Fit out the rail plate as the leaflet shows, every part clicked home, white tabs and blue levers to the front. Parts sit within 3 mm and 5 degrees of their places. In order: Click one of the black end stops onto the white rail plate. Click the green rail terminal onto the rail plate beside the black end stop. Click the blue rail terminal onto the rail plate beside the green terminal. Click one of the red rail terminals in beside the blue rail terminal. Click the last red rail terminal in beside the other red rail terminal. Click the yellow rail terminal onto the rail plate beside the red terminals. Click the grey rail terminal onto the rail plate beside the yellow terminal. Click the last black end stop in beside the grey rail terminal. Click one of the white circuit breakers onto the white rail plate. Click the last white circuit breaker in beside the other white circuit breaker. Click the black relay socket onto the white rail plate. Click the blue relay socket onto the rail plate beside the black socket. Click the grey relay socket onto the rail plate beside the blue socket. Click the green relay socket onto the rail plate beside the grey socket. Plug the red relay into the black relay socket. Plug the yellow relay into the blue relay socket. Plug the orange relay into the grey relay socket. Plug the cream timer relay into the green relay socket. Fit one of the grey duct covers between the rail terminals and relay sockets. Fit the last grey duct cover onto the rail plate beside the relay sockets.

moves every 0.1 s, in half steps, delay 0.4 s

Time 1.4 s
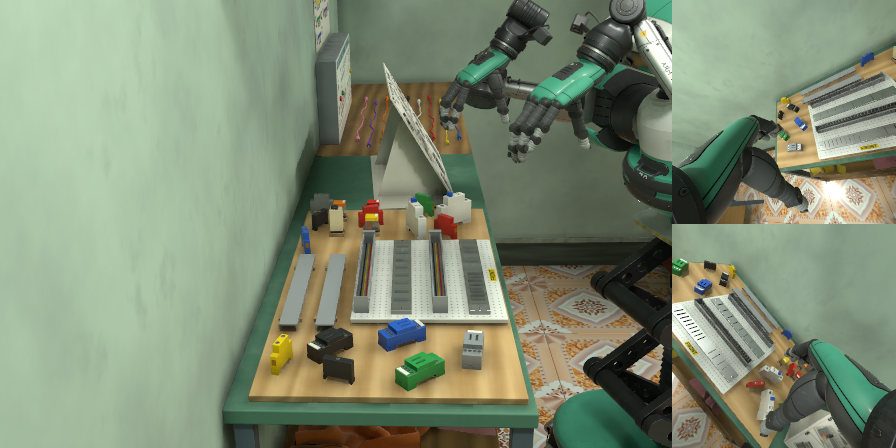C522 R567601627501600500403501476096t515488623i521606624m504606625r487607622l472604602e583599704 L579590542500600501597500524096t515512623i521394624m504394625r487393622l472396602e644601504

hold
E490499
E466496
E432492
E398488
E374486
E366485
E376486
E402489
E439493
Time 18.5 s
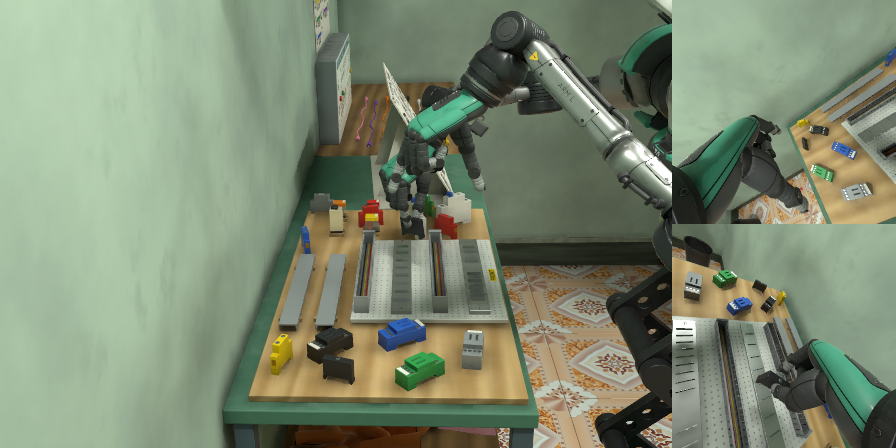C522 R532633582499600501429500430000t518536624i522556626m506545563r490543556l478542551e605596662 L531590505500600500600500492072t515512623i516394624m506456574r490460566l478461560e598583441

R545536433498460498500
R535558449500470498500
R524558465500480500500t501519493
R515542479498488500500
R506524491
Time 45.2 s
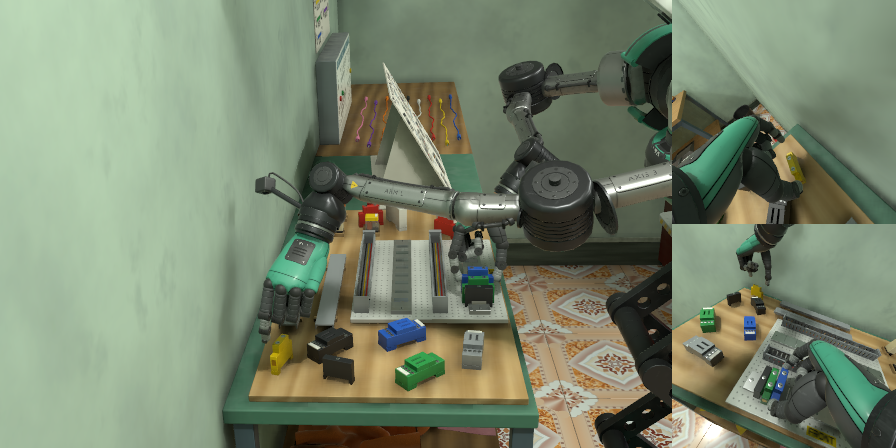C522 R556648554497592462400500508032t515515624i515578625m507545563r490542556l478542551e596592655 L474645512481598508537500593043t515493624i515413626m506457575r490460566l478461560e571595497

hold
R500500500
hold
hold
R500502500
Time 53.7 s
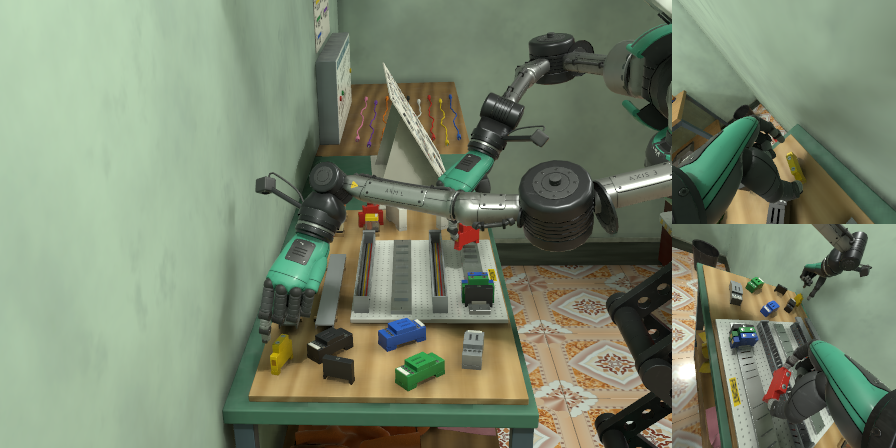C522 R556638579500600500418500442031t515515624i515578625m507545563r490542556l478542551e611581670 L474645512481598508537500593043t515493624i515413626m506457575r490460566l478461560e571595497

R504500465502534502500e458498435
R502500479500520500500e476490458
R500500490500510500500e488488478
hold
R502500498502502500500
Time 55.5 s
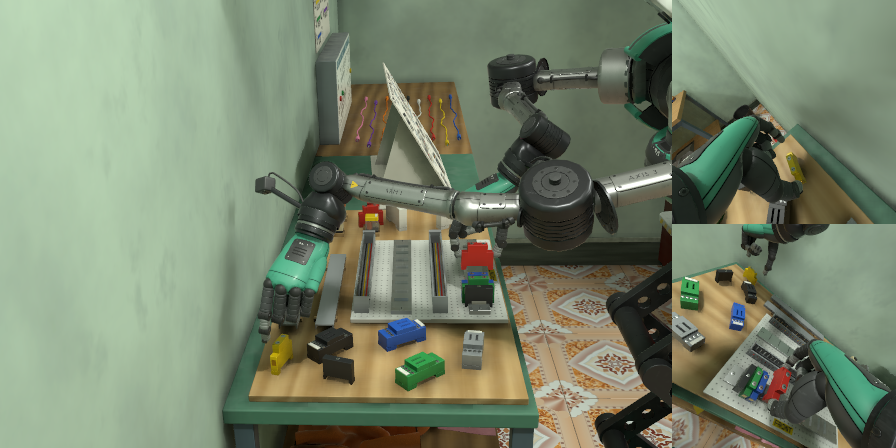C522 R557639558500600499400500508031t515515624i515578625m507545563r490542556l478542551e587585642 L474645512481598508537500593043t515493624i515413626m506457575r490460566l478461560e571595497

R500524500
R500516500
R500510500
R500506500
R500504500
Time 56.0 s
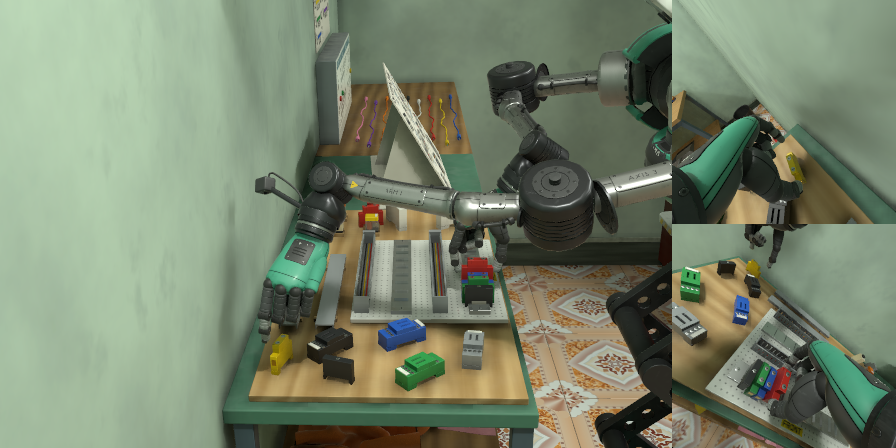C522 R557646558500600499400500508031t515515624i515578625m507545563r490542556l478542551e587589642 L474645512481598508537500593043t515493624i515413626m506457575r490460566l478461560e571595497

R500504500
R502504500
hold
hold
R500500500
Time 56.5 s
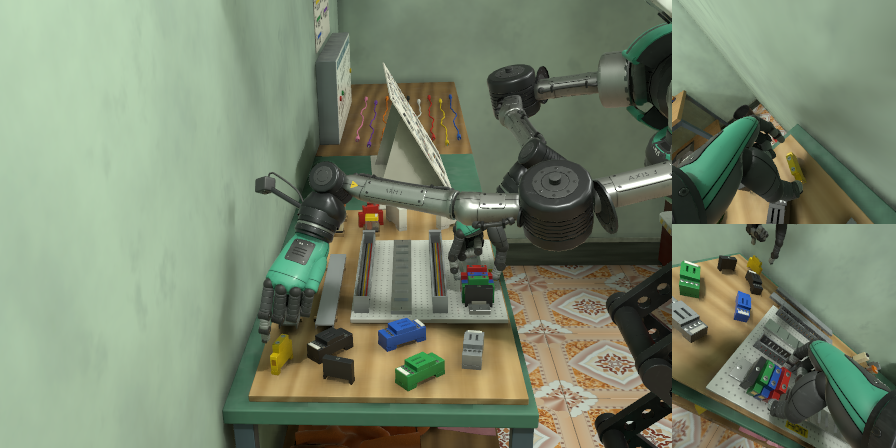C522 R556649558500600499400500508031t515515624i515578625m507545563r490542556l478542551e588590642 L474645512481598508537500593043t515493624i515413626m506457575r490460566l478461560e571595497

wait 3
R500502500
R500504500e498496498
R500508500e497496496
R500506500
R500506500
hold
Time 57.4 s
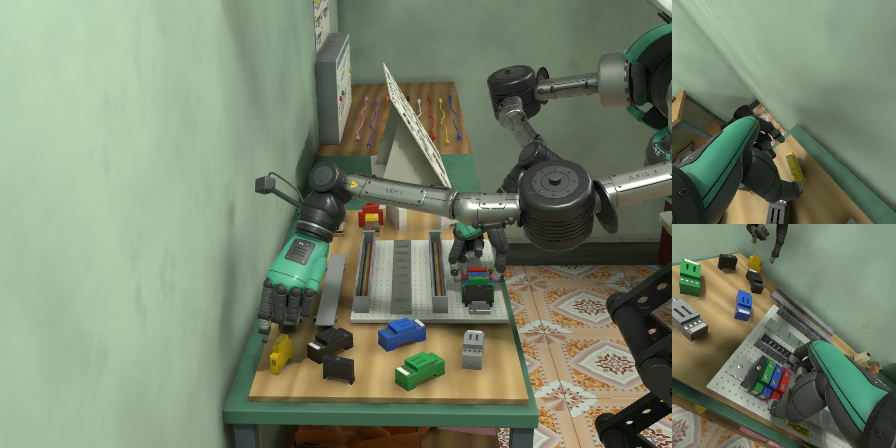C522 R557650558500600499400500508032t515515624i515578625m507545563r490542556l478542551e588591642 L474645512481598508537500593043t515493624i515413626m506457575r490460566l478461560e571595497

hold
R500502500t501517497i502483497
R500500500t500506500i500494500
Rt500499500i500501500
R500496500t500499500i500501500
R500484502t500499500i500502500
R497466505t500498500i500502500
R493444518498498500500t500495500i500506500m500500502r500499502l500499501
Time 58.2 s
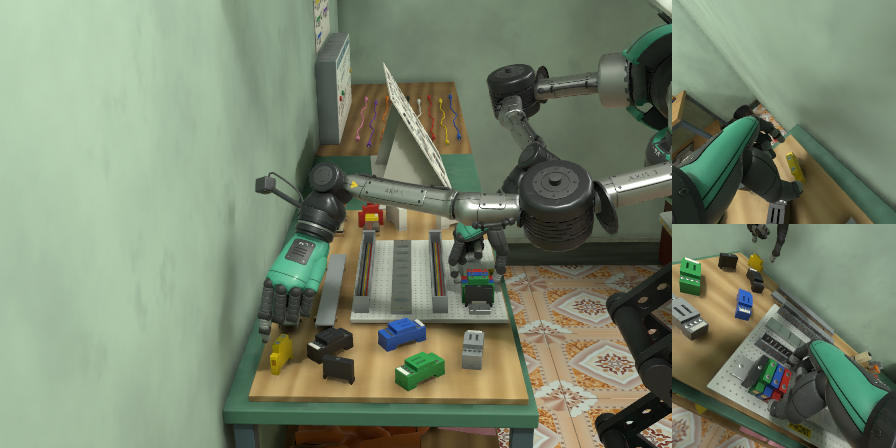C522 R557651558500600499400500508033t515514624i514578626m507545563r490542556l478542551e587590642 L474645512481598508537500593043t515493624i515413626m506457575r490460566l478461560e571595497

R485434531498496500500t500494500i500507500m500499506r500497503
R477448551500494500500t500496500r500498506l501498505
R469472567502494500500m500500506l501499504e537474560
R461490586502492500500m500500506e552480572
R453496602500492500500r500500502l500500502e565486578
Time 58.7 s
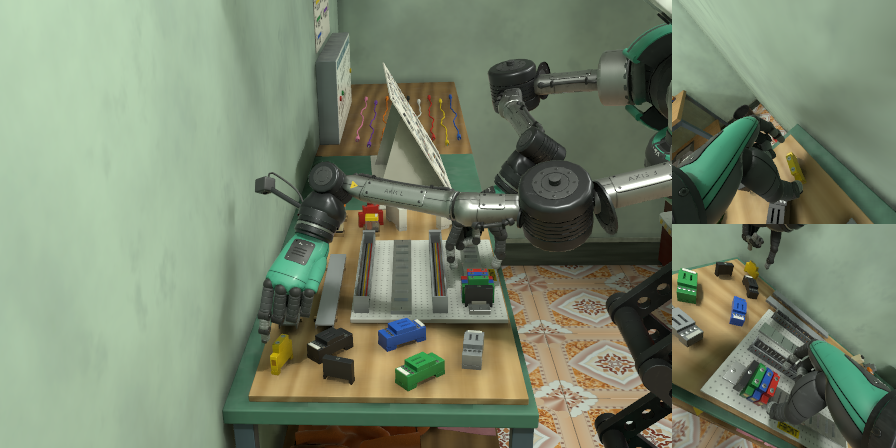C522 R555643560500600498400500507040t515509624i514583626m507545564r490542557l478541551e588588644 L474645511481598508537500593043t515493624i515413626m506457575r490460566l478461560e571595497

R448500615500490500500i501500500r500500502e575492576
R443498622500488500500r500500502l500500502e577492567
R442498626500488500500r500500502l500500502e573494554
R442500626500490500500m500500501r500500502e565494543
R441500624502490502500r500500502l500500502e552494531
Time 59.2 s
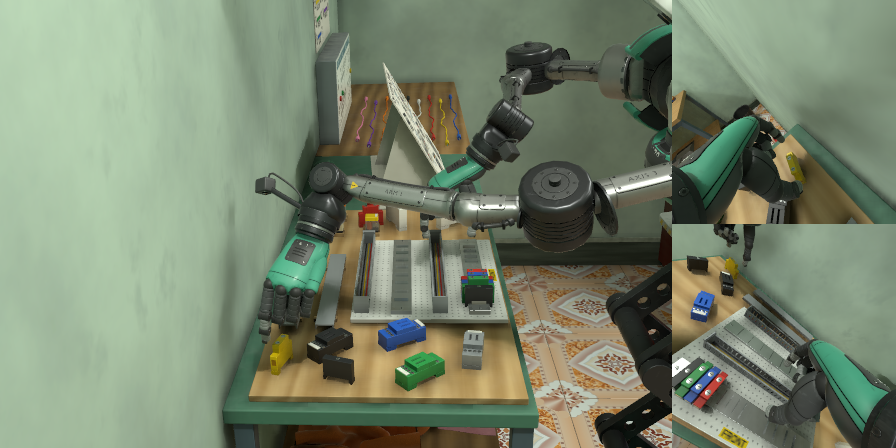C522 R546638581500600498400500500044t515506624i514587626m507544573r490540563l478540556e599582660 L474645512481598508537500593043t515493624i515413626m506457575r490460566l478461560e571595496

R441500624502488502500e541494523
R443500624500488500500l501500501
R445500622500488500500
R449498609500490502500
R456502595502492502500
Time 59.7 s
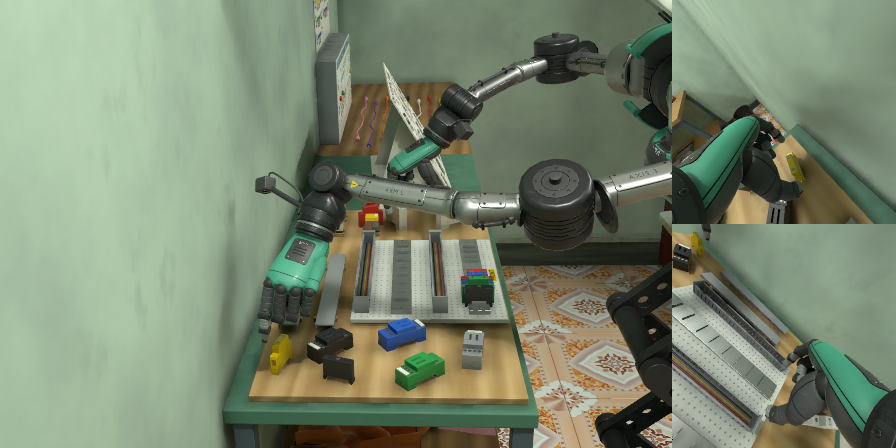C522 R530638613500600499400500490044t515506624i515587626m507544574r490540566l478539559e617580673 L474645512481598508537500593043t515493624i515413626m506457575r490460566l478461560e571595497

R465508575502494502500
R474518558500494502500
R483528540500496500500
R488532525
R494522511
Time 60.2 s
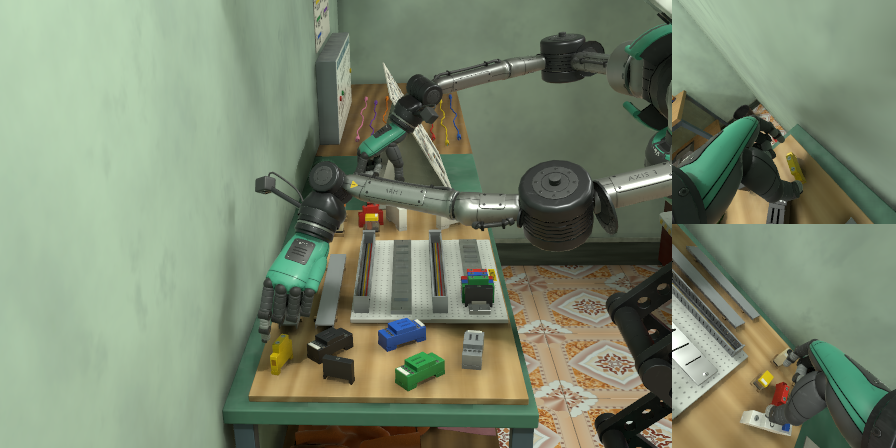C522 R517638641500600499402500481044t515506624i515587626m507544574r490540566l479540559e621581675 L474645512481598508537500593043t515493624i515413626m506457575r490460566l478461560e571595496

hold
hold
hold
hold
R502514500
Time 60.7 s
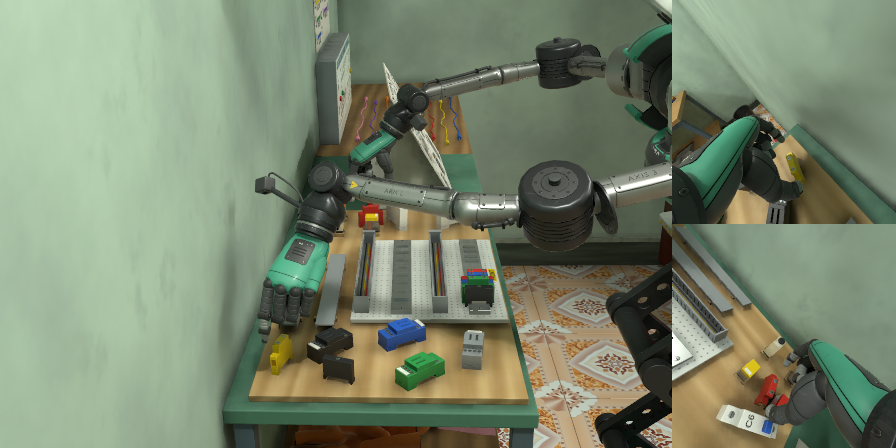C522 R514644649500600499402500479044t515507624i515587626m507544574r490540566l479540559e618583674 L474645512481598508537500593043t515493624i515413626m506457575r490460566l478461560e571595496

R504528499502500502500
R504538499
R502536500e495504497
R500528500
R500518500t500502500i500498500
R502512500t500504500i500496500
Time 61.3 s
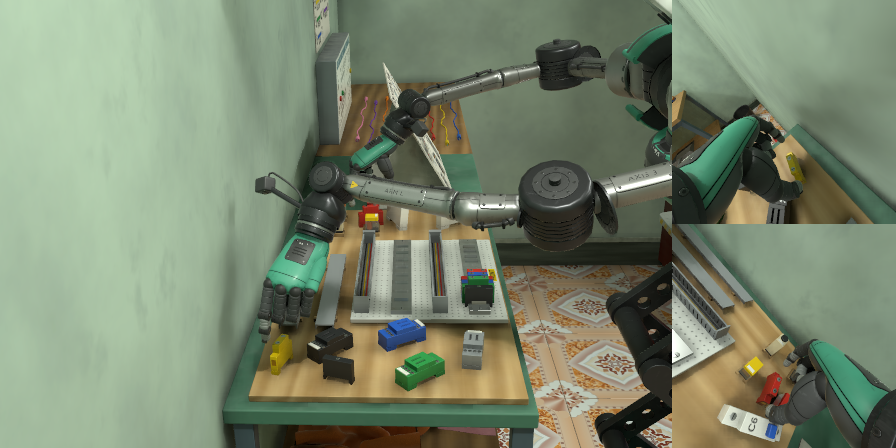C522 R514647649500600500402500479044t515507624i515587626m507544574r490540566l479540559e619584674 L474645512481598508537500593043t515493624i515413626m506457575r490460566l478461560e571595496

R502506500t500504500
Rt500504500i500496500
Rt500504500i500496500
Rt500504500i500496500
Rt500503500i499495500
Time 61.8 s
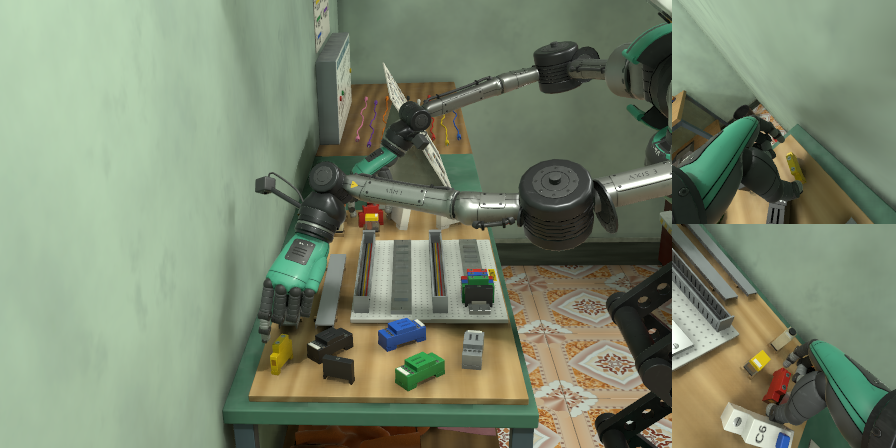C522 R514654649499600500402500479041t515508624i515585626m507544574r490540566l479540559e618585674 L474645512481598508537500593043t515493624i515413626m506457575r490460566l478461560e571595497

Rt500503500i499500500
Rt500504500i500496500m500500499
Rt501512498i502488498m500500497r500500497l500500498
Rt502520497i503479496
R500496500t501521497i502479496m500500497r500500497l500500497
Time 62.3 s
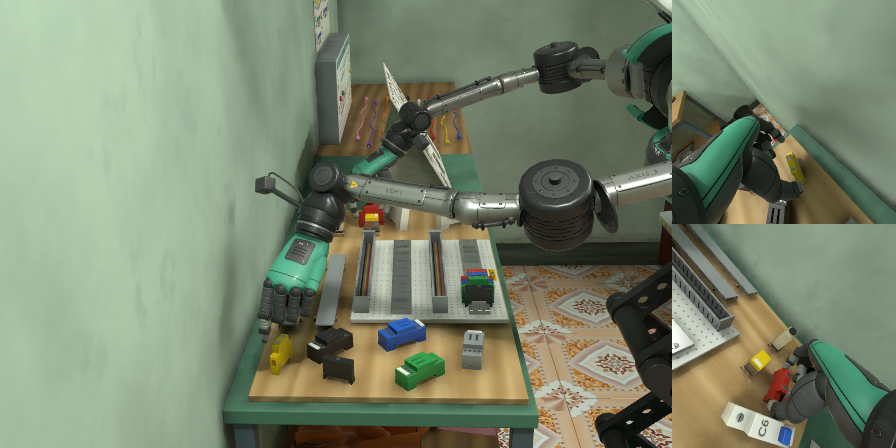C522 R514654649499600500402500479034t515513624i515580626m507544574r490540566l479540559e618585674 L474645512481598508537500593043t515493624i515413626m506457575r490460566l478461560e571595497

R502482498t502523496i502477496m500500497r500500497
R503464493m500500497r500500497l501501498
R509440482m500500497r500500497l501501498
R516424467500502500500i502478495m500500497r500500497l500501498
R527434446500506500500
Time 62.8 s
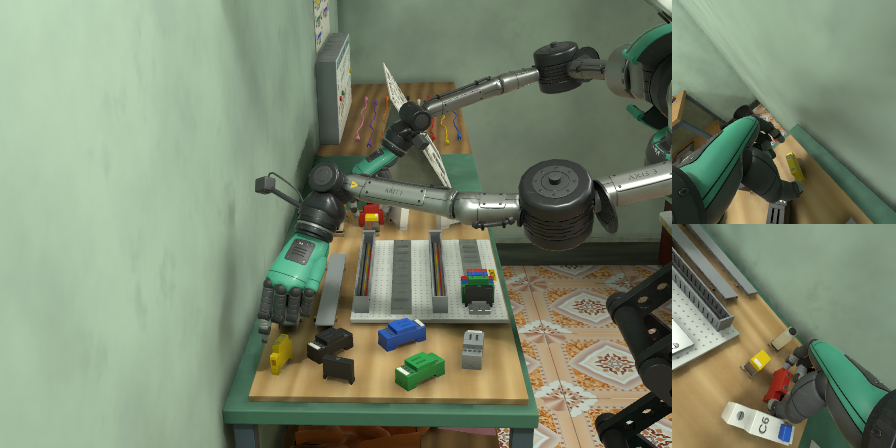C522 R514654649499600500402500479031t515515624i516578625m507544571r490540563l479540557e618585674 L474645512481598508537500593043t515493624i515413626m506457575r490460566l478461560e571595497

R536460428500508498500m500500497r500501497l500500498
R547484410500508498500
R552494393500510500500t501523496m500500497l500501498e496492499
R558500382500510500500e484494493
R561500375500512500500m500501498r499501499l500501498e471500485
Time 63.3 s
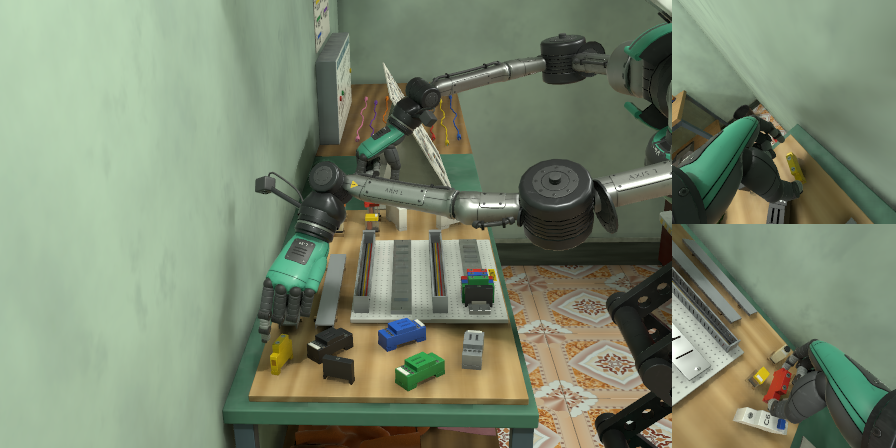C522 R518639640499600500402499482031t515515624i515578625m507544567r490540559l479541554e621581676 L474645512481598508537500593043t515493624i515413626m506457575r490460566l478461560e571595497

R562500373500512500500e460502479
R564502372500512498500
R562500373500512498500r500502499
R562500373500512500500
R559500377500512500500e421506435
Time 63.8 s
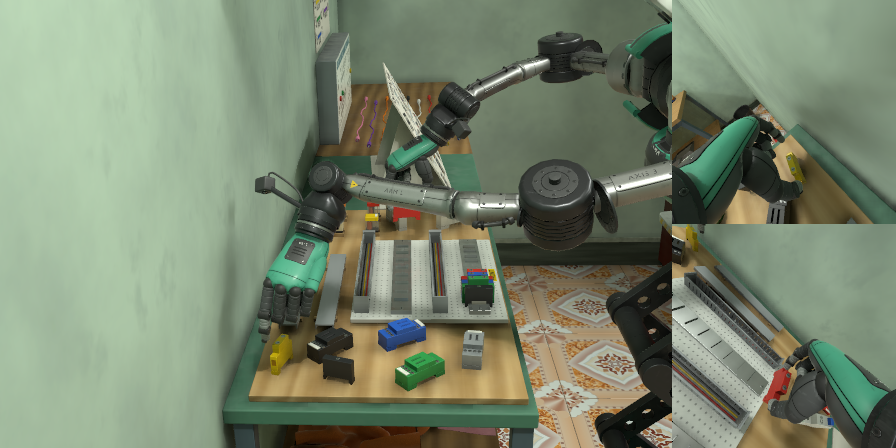C522 R533638612499600501400499491031t515515624i515578625m507544563r490541557l478542551e619580675 L474645512481598508537500593043t515493624i515413626m506457575r490460566l478461560e571595497

R557500386500510500500e424506426
R549500402500510500500e432504425
R542500417500508498500
R531500437500506498500
R522500455
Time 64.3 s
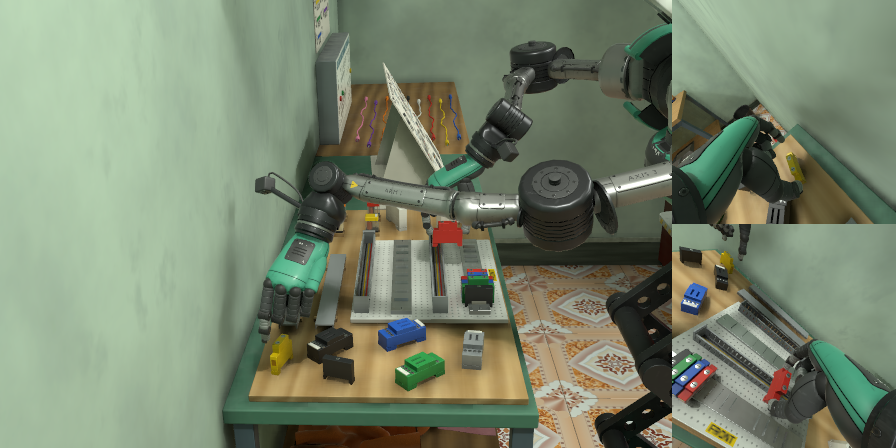C522 R548638580499600501400499502032t515515624i515578625m507545563r490543556l478542550e602582663 L474645512481598508537500593043t515493624i515413626m506457575r490460566l478461560e571595497

R514500475
R506500489
hold
hold
hold
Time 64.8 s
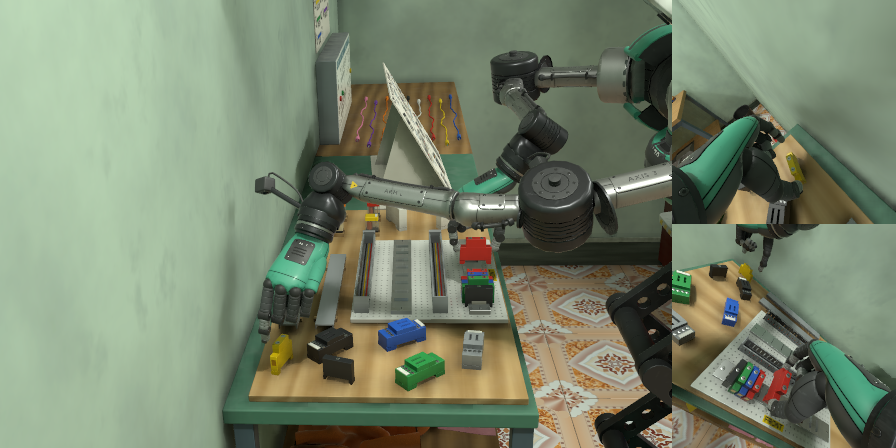C522 R557638562499600501400499507032t515515624i515577625m507545563r490543556l478542550e589584647 L474645511481598508537500593043t515493624i515413626m506457575r490460566l478461560e571595496

hold
hold
R502498500500502500500
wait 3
R498506498 L502516500
R495514497498502500500 L504534499
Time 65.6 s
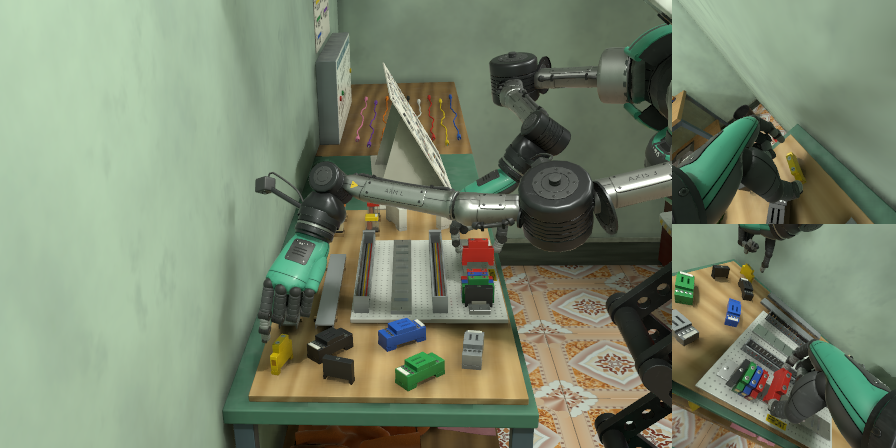C522 R558638561499600501400499508032t515515624i515577625m507545563r490543556l478542550e588584645 L474645512481598508537500593043t515493624i515413626m506457575r490460566l478461560e571595496

R496518499 L504544497500498500500
R498520500 L502540498
R500524500 L500530500
R502530498 L500520502t500495501i500502500
R502528498 L500510500t500493501i500504500
R500524500e499504496 L502506500t500494500
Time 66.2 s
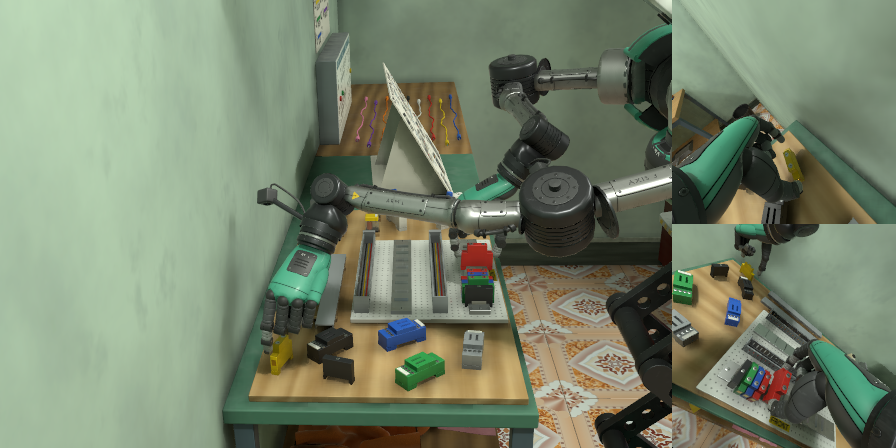C522 R557640561499600500400499509032t515515624i515577625m507545563r490543556l478542550e588586645 L475650511481598508537500593043t515493624i515413626m506457575r490460566l478461560e572597497

R500516500 Li500504500
R500508500 Lt500498500i500504500
R502506500 Lt500497500i500504500
R502506500 Li500505500
R500506500 Lt500500499i500501500
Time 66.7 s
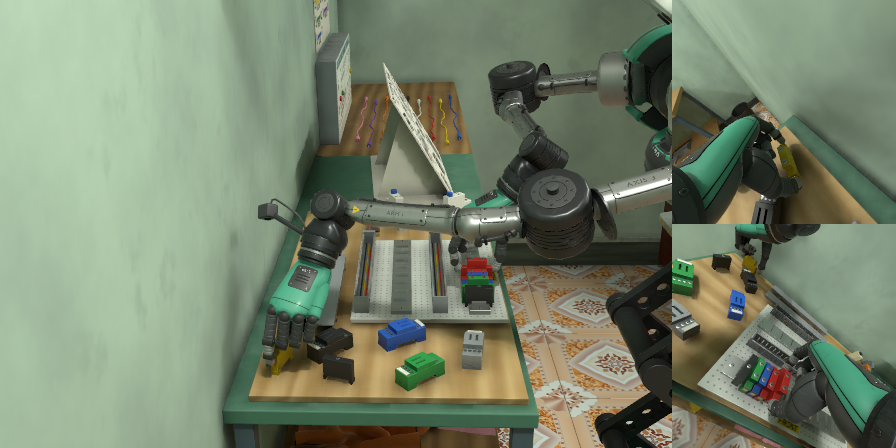C522 R557647561500600500400500509032t515515624i515577625m507545563r490543556l478542550e588589644 L475656511481598508536500593036t515488625i515417626m506457575r490460566l478461560e572599499

R500504500 Lt500492499i500509499m500500498r500500499l500500499
Lt501483498i501516498m500500497r500500497l501500497
Lt501478497i502521496m500500497
Lm500500497r500500497l501499497
Lt501477495i502523495m500500497r500500497l501500498
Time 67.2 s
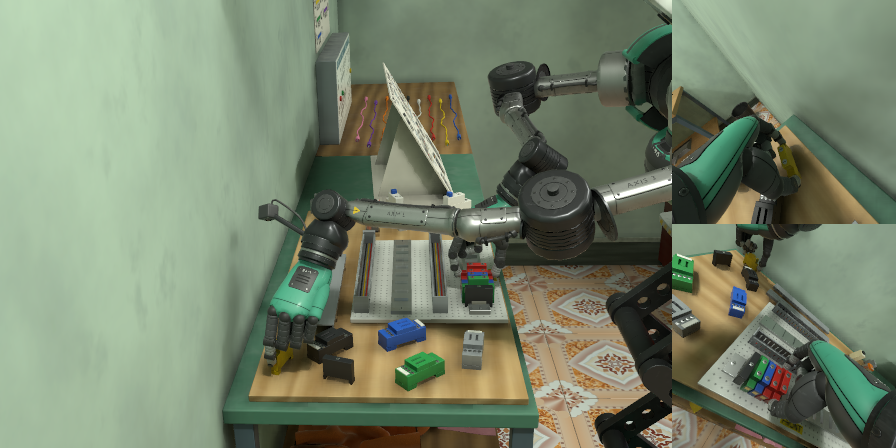C522 R557649561499600500400499509032t515515624i515577625m507545563r490543556l478542550e588589644 L475656511481598508536500593033t515487624i515420626m506457575r490460566l478461560e572599499

Lm500500497l500500498
R500502500 Lm500500497r500500497l500500498
R500506500
R500508500 Lm500500497r500499497l500499498
R500508500
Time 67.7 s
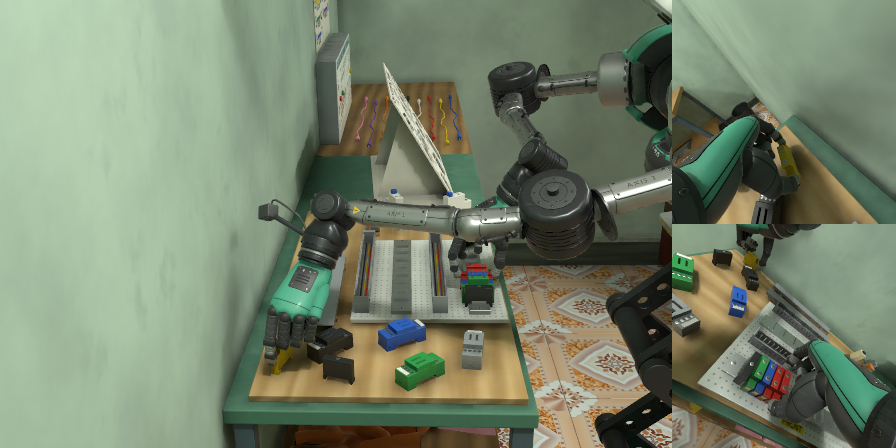C522 R557650561499600500400499509032t515515624i515577625m507545563r490543556l478542550e588589644 L475656511481598508536500593031t515485624i515422625m506457570r490460562l479460556e572599499

Lm500500497r500499498l500499498
hold
hold
R500502500t500512499i501489499 Lm500499499r500499499l500499499
R500500500t500501500i500500501
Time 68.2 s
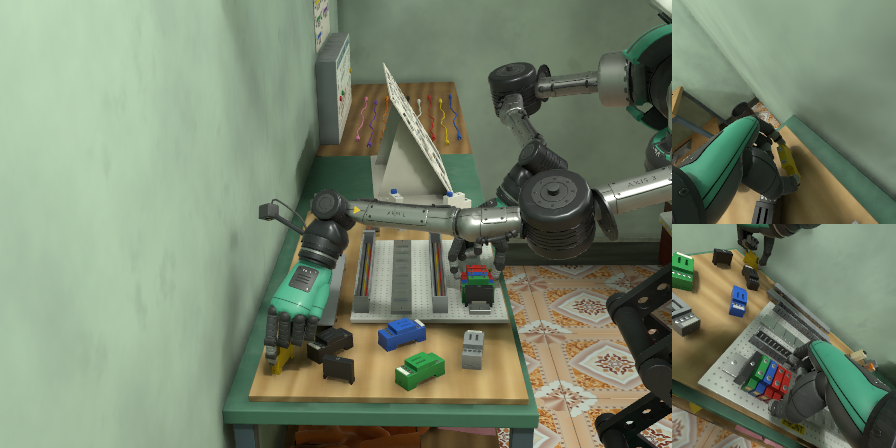C522 R557651561499600500400499509032t514514624i515577625m507545563r490543556l478542550e588590644 L475656511481598508536500593030t515484624i514422625m506457566r490459558l478459553e572599499

Rt500499500i500501500
R500498500t500498500i500501500 Lt501478496m500499499r499499499
R498484502t500498500i500502500
R497466505t500498500i500502500
R490446514t500493500i500507500m500499504r500498504l500499503
R485440527t501495500m500499506e511466525 L500496500
R475456543502500500500t501497500m500500506r500498507l501498506e518468533 L502482502
R466478557504502499500m500500506l500499503 L507464505500504500500
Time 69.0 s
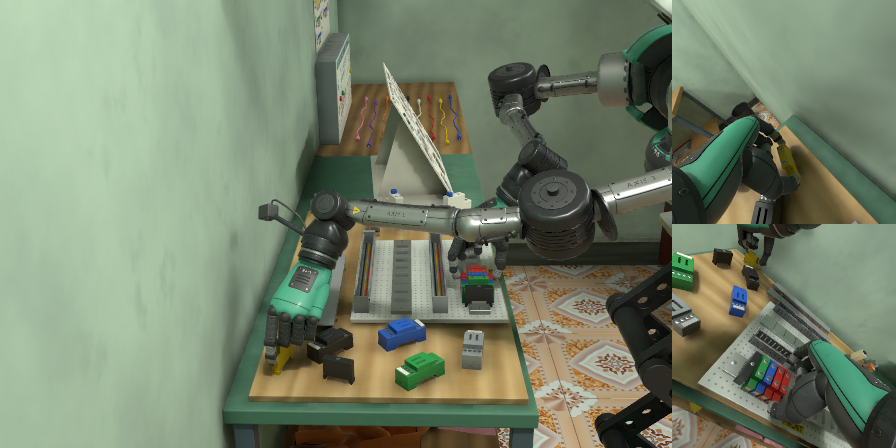C522 R557650561500600500400500509036t514511625i515580626m507545563r490543556l478542550e588590644 L475656511481598508536500593031t515485624i514422625m506455563r490458556l478458551e572599499

R454492571504504499500m500500506 L519436513500510500500
R444498585504504499500r500500502l500500502 L536418522500516500500e504492432
R435498601506502501500r500500502 L555422535498524500500
R427498613506504501500r500500502 L576444547498532500500
R422498622506504499500r500500502l501500502e542490541 L595472562500542498500
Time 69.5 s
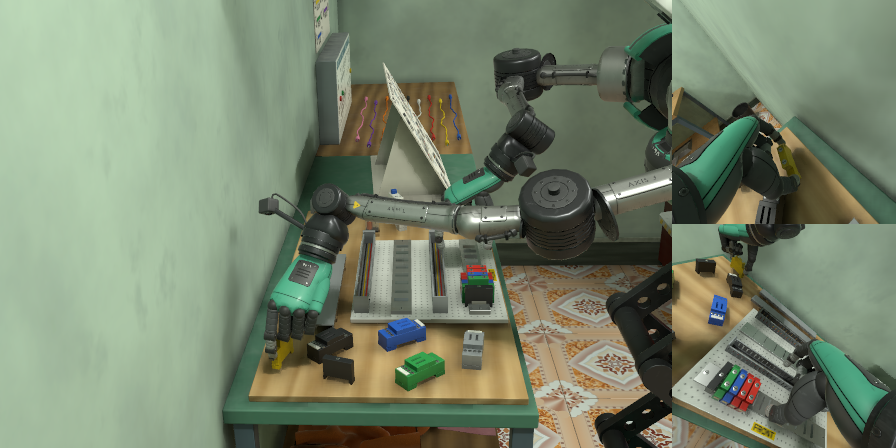C522 R551639569499600501400499509044t515506625i515587626m507544569r490541562l478540556e592583651 L475652512481598508537500593031t515485624i514422625m506455562r490458556l478458551e572598497

R421500624508504499500e537488534 L608490570500550498500
R421498624508504501500e529490525 L617502576500554498500
R421500624508506501500l500499501e522496518 L621504582500556498500
R421500626506506501500e512498510 L623504583500556498500
R419500624506504499500e502498502 L623504583499558496500
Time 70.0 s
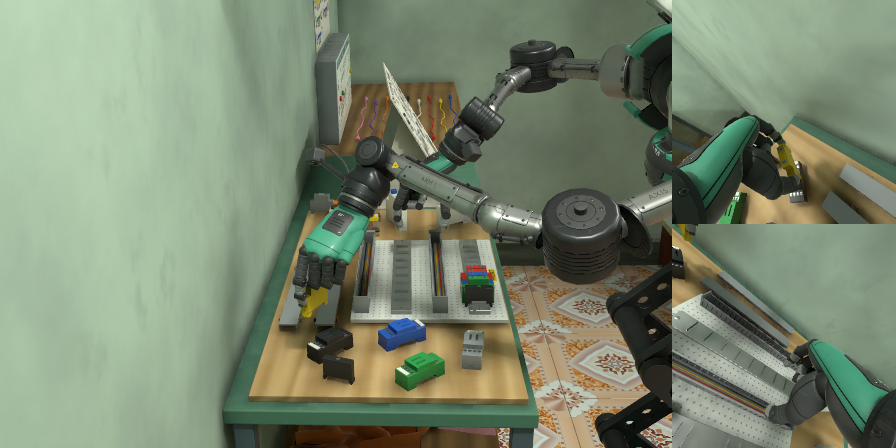C522 R534638596501600506401500512044t515506625i515587626m507544574r490541565l478540558e603581664 L491636522482598512558501582031t515485624i514422625m506455562r490458556l478458551e576600479

R419498624508504499500e493498493 L623504583499558496500
R421498622508504501500e481502485 L621504584502556498500t500477496r500499500
R425500615506504501500e476504480 L614504577502552498500
R430500606506504501500 L602502569500548498500
R438498593506504501500 L584502558500540498500e496504511
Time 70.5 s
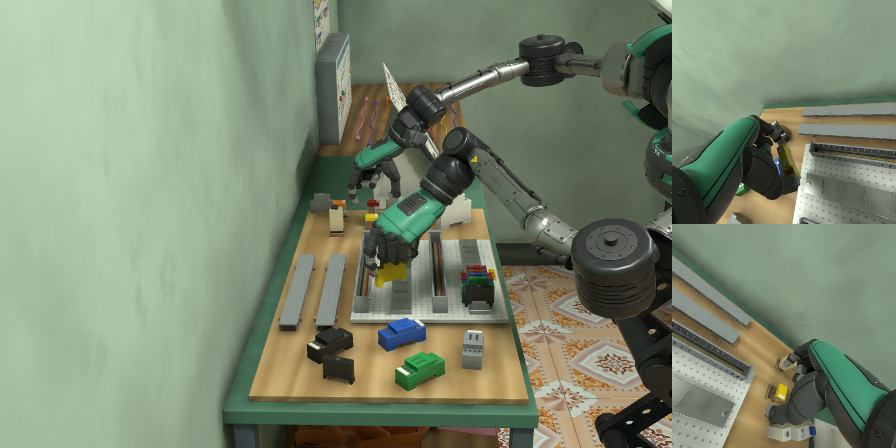C522 R513639628502599512401500516044t515506625i515587626m507544574r490541566l479539560e607580667 L521636542489598518589502545031t515485624i514422625m506455562r490458556l478458551e582605468

R447500577506504501500 L565504545500530498500e496502511
R458506560 L544510531502520498500
R468514546504502501500 L528516517502512498500
R477524531 L514514508500506500500
R484530515 L505506503500504500500
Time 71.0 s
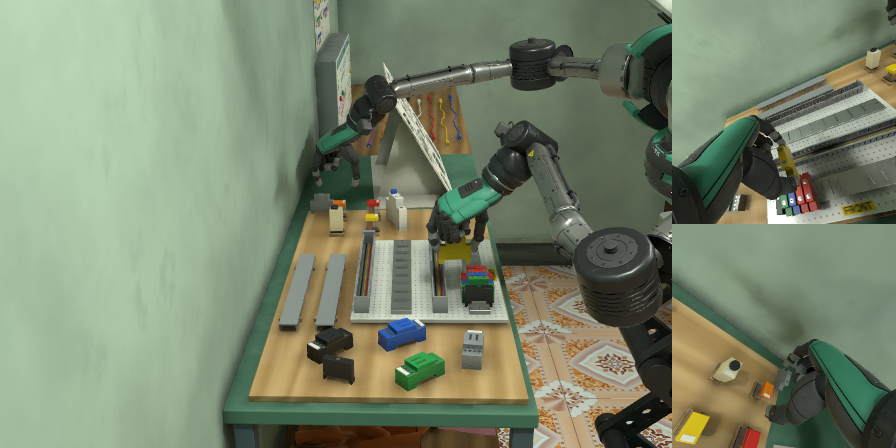C522 R495638658504598517402501520044t515506625i515587626m507544574r490541566l479539560e600581661 L549636561498598521600501503032t514485624i514422625m506455562r490457556l478458551e583608468

R493522505 L502502502
R498508500
hold
hold
hold
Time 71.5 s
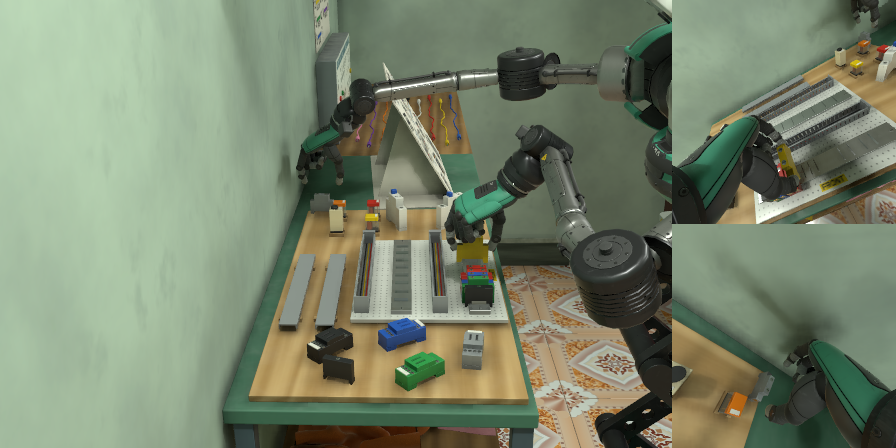C522 R487642669504598520402500521044t515506625i515587626m507544574r490541566l479539560e593584653 L556639566500598521600501493032t513485624i514422625m506455562r490457556l478458551e583609469

hold
hold
R502516500 L504506499502498498500
R502532500502498498500 L508512499504498497500t503477496
R500540500 L506518499504498497500
R500536500 L502520500
